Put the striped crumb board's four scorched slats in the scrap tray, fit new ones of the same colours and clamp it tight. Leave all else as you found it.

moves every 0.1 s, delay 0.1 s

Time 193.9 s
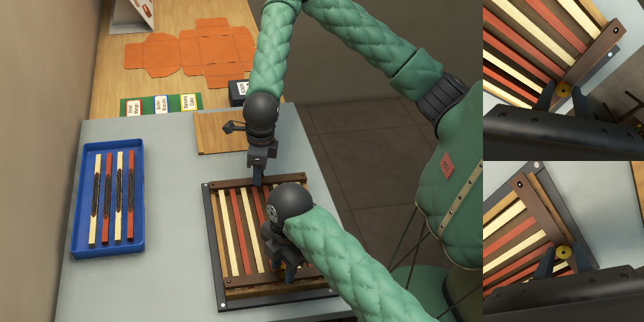C542 R511729488500600500495500600035e541647608 L523729413500600500574500433035e601675313

R501499501500444500500e492518502 L501498500500444500500e498493503
R501499501500445500500 L501498501500445500500
R501498500500444500500e492518500 L501498501500444500500e497492503
R501499500500444500500 L501499501500444500500
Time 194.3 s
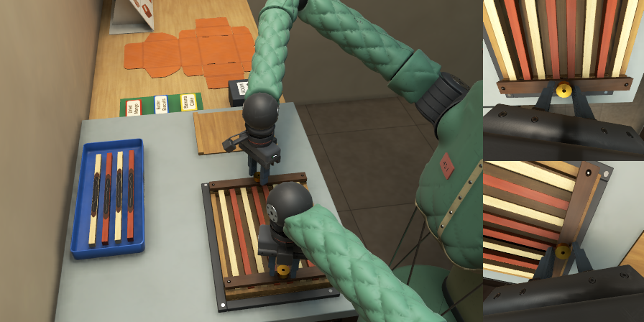C542 R511729489500600500421500562035e538654610 L523729413500600500599500512035e601671314

R501499500499446500500e493516500 L501498500500446500500e498493503
R501499501500445500500 L501499500500445500500
R501498501500444500500e493516500 L501498501500445500500e498492504
R501499501500444500500 L501499501500444500500
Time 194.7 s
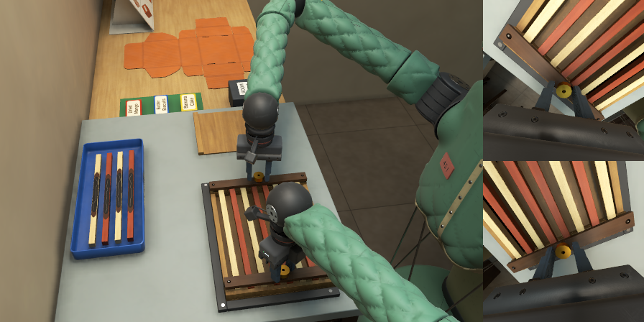C542 R511729488500600500401500484035e537660612 L523729413500600500558500581035e602667315

R501499501500444500500e494515499 L501498500500443500500e498491504
R501499500500445500500 L501498500500445500500
R501498500500445500500e494514498 L501498501500445500500e497491505
R501500500500445500500 L501499501500445500500
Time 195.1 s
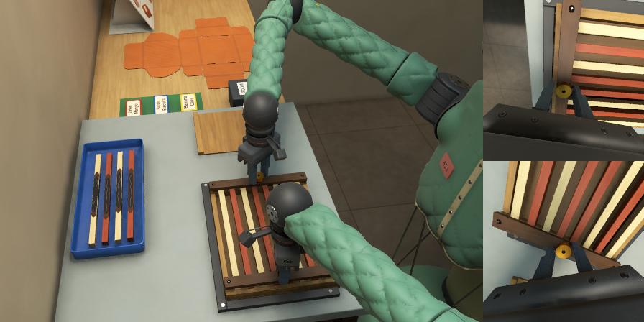C542 R511728488500600500439500421035e535664612 L523729413500600500487500599035e603664315

R501499500500445500500e495514498 L501498501500445500500e496490506
R501499501500445500500 L501498501500445500500
R501498501500444500500e495513499 L501498500499444500500
R501499501500444500500 L501499500500444500500
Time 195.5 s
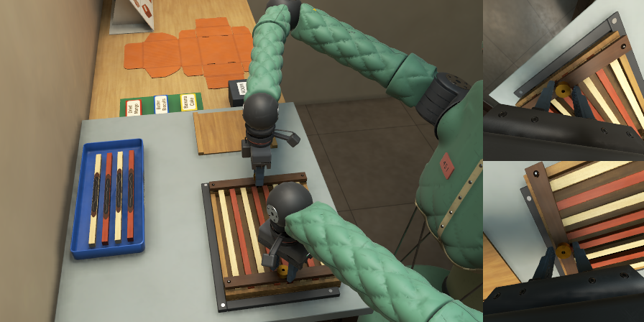C542 R511729488500600500529500404035e534671613 L523729413500600500412500547035e604657317

R501498500500446500480e496512498 L501499501500446500480e497489506
R501499500500461500500 L501499500500461500500
L501497500500484500500
R501499501500497500500 L500498500
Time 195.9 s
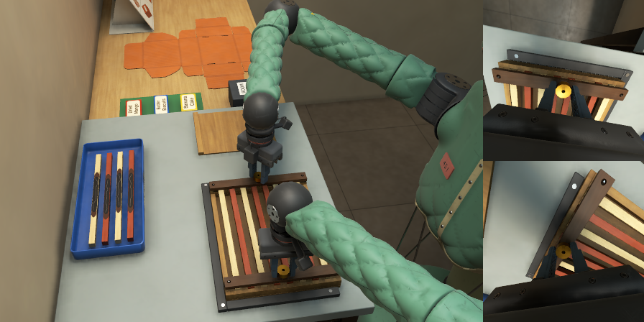C542 R511729488500600500582500442025e533674613 L523729413500600500401500483025e605654318

L500498500500501500500
R501499501500517500500 L500498500500518500500
R501499501500540500500e500494497 L500498500500540500500e493511499
R501499501500552500500 L501498500500552500500
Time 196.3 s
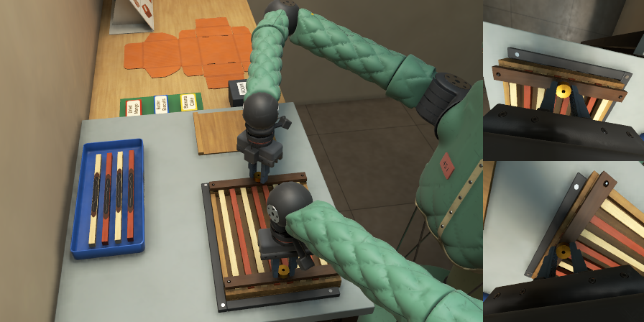C542 R511729488500600500576500435025e533673613 L523729413500600500400500493025e605655318

R501499501500556500500e501491497 L501498500500556500500e493514498
R501499501500556500500 L500498500500556500500
R501499501500555500500e501492496 L500498500500555500500e493513499
R501499501500556500500 L500498500500556500500
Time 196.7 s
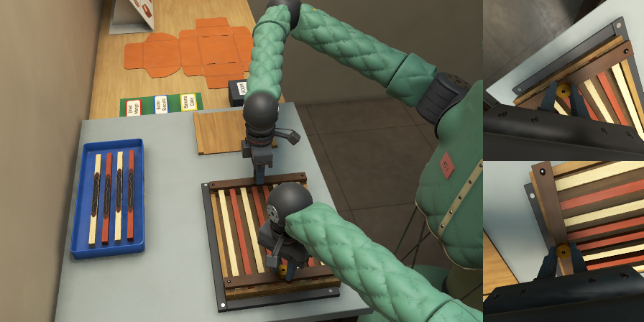C542 R511729488500600500505500400025e534669613 L524729413500600500426500567025e604660317

R501499501500557500500e501490496 L500498500500557500500e493513499
R501499501500555500500 L500498500500556500500
R501499501500556500500e501490495 L500498500500556500500e493512500
R501499501500555500500 L500498500500555500500
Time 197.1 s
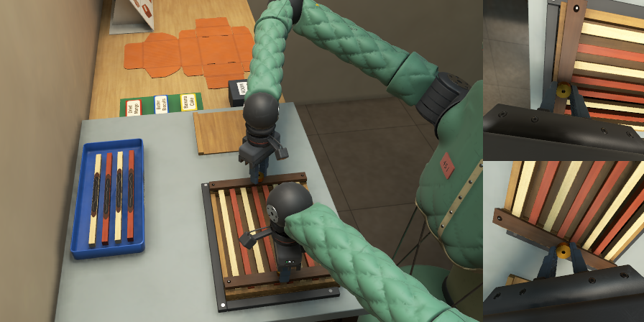C542 R511729488500600500421500438025e536662612 L524729413500600500513500599025e602665315

R501499501500556500500e501489495 L500498500500556500500e494512500
R501499501500556500500 L500498500500556500500
R501499501500555500500e502488494 L500498500500556500500e494511500
R501499501500555500500 L500498500500556500500
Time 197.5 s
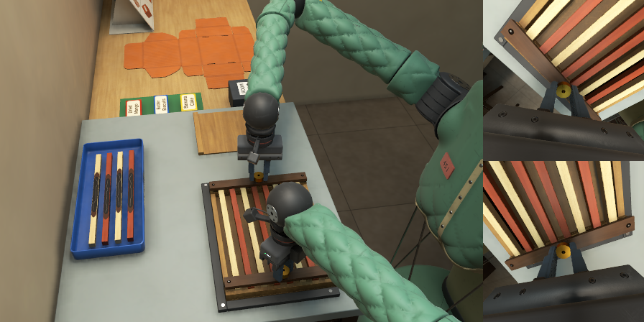C542 R511729488500600500400500508025e537658611 L524729413500600500576500565025e602669314

R501499501500554500500e502488494 L500498500500555500500e495511500
R501499501500555500500 L500498500500555500500
R501499501500555500500e502487493 L500498500500556500500e495510500
R501499501500556500500 L500498500500557500500
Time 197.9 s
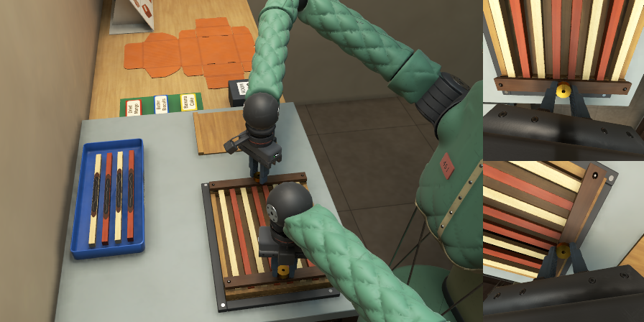C542 R511729488500600500448500586025e540650609 L523729413500600500597500476025e601674314

R501499501500556500500e502486492 L500498500500556500500e495510500
R501499501500554500500 L500498500500555500500
R501499501500553500500e503485491 L500498500500554500500e495510501
R501499501500553500500 L500498500500554500500
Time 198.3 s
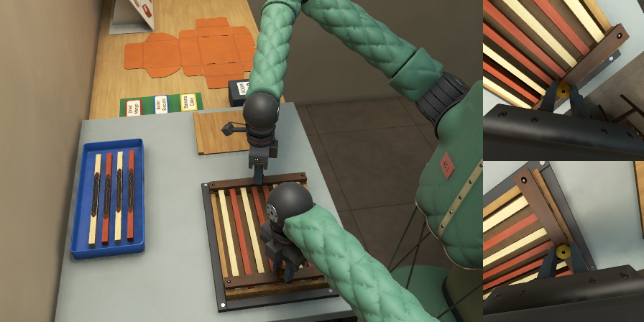C542 R511729488500600500529500596025e543642607 L523729413500600500546500411025e600677313

R501499501500552500500e504484490 L500498500500553500500e495509501
R501499501500553500500 L500498500500553500500
R501499501500553500500e505483488 L500498500500554500500e495509501
R501499501500542500500 L500498500500542500500
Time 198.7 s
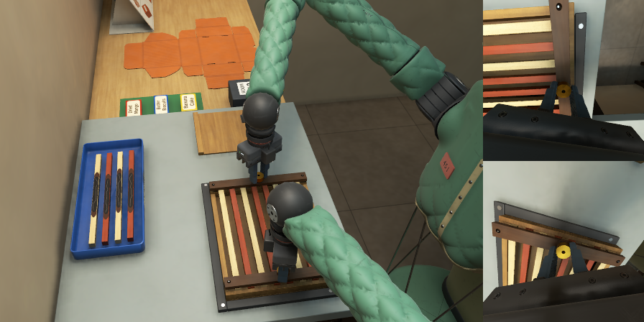C542 R511729488500600500589500545025e546634603 L523729413500600500468500405025e599680313

R501499501500522500500 L500498500500522500500
L500498500500506500500
hold
hold
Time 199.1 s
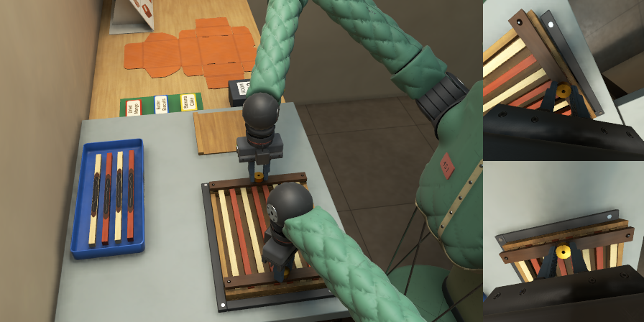C542 R511729488500600500598500518025e547632603 L523729413500600500442500418025e599681313

L501499501
hold
hold
hold
R500499501500500500510 L501499501500500500510
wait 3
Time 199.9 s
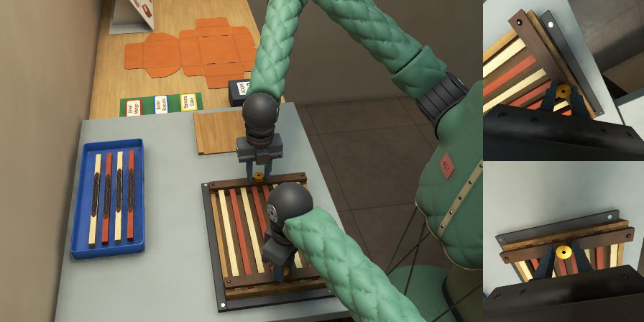C542 R511729488500600500598500518035e547632603 L523729413500600500442500418031e599681313

R502499500500494500500 L501498501500493500500
R502499500500474500500 L501498500500473500500
R501499501499455500500 L500498500500455500500e498496502
R500499502499448500500 L500498501500447500500
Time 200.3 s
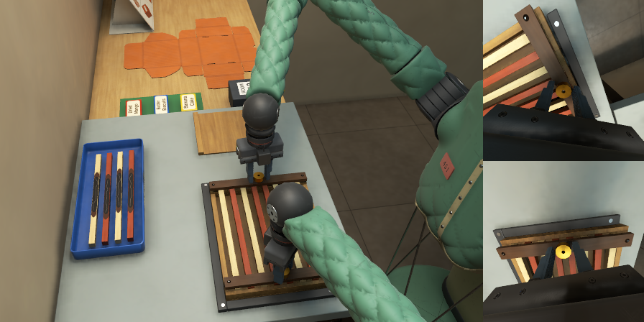C542 R511729488500600500594500535035e546634603 L524729413500600500458500409035e599681313

R501499501500448501500e489520503 L501498502500448500500e498494503
R501499501500447501500 L501498501500447500500
R501498500500447500500e490520502 L501498500500446500500e497494502
R501499501500447500500 L501499501500445500500
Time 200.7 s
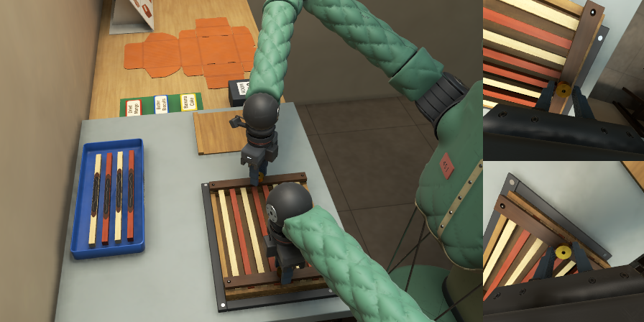C542 R511729489500600500532500595035e542644608 L523729413500600500545500411035e600677313

R501499501500446500500e491519502 L501498501500446500500e498494503
R501499501500447500500 L501498501500447500500
R501498500500448500500e491517501 L501499500500447500500e498494503
R501499500500447500500 L501498500500446500500
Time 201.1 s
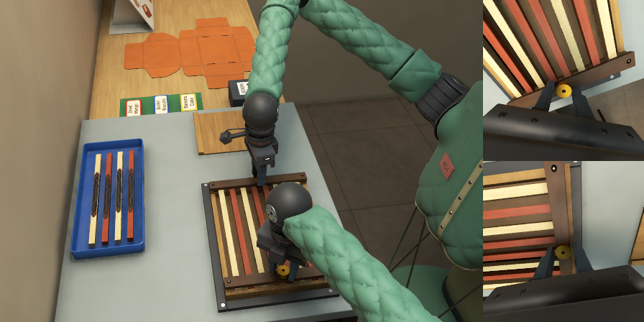C542 R511729489500600500462500593035e540650609 L523729413500600500592500462035e601674314

R501499500500446500500e492517500 L501498501500446501500e498493503
R501500501499448500500 L501499501500447500500
R501498501499447500500e493516501 L501498501500446500500e498493504
R501499501500447500500 L501499500500446500500
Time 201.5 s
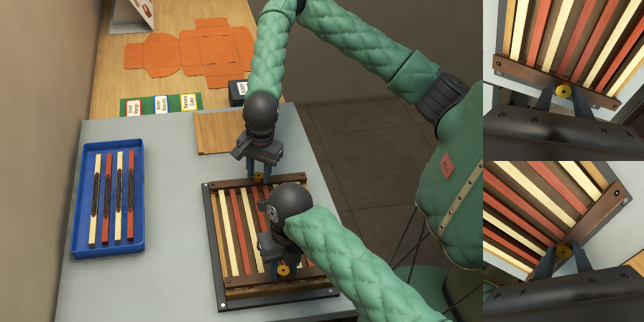C542 R511729488500600500407500537035e538656611 L523729413500600500591500541035e601671314

R501499500500448501500e493514498 L501498500500447500500e498493504
R501499500500448500500 L501499500500447500500
R501498501500447500500e494514499 L501498501500446500500e497492505
R500499501500447500500 L501499501500447500500
